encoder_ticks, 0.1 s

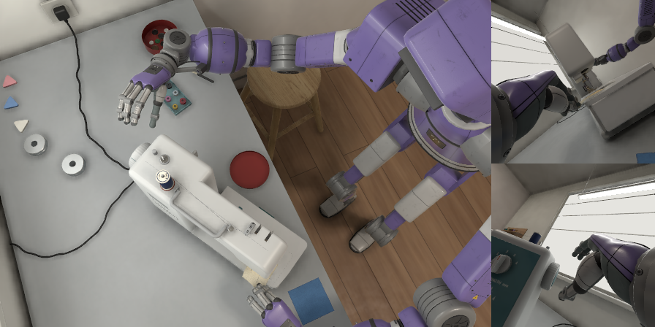R joints 40 40 28 73 125 -62 -73, 553 -444 262, 74 53 -41, 42 12 90, 81, tips 15 -1 125, 21 94 125, 4 95 125, -13 95 122. L joints 71 19 -45 43 139 -72 -107, 565 11 84, 7 -80 -59, -6 59 -81, 0, tips 15 -48 124, 23 -51 126, 7 -48 125, -12 -47 122. Torso joints 411. Camera 619 39 1144, -20 -27 -94, -79 61 -1
2502,2501,2370,2874,3467,1338,1217,81,15,-1,125,21,94,125,4,95,125,-13,95,122,2857,2263,1537,2540,3628,1228,831,0,15,-48,124,23,-51,126,7,-48,125,-12,-47,122,411

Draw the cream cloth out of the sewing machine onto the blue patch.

2501,2501,2370,2875,3467,1338,1218,81,15,-1,125,21,94,125,4,95,125,-12,94,122,2817,2327,1540,2661,3624,1306,871,0,19,-77,108,18,-29,115,5,-39,120,-12,-47,122,411
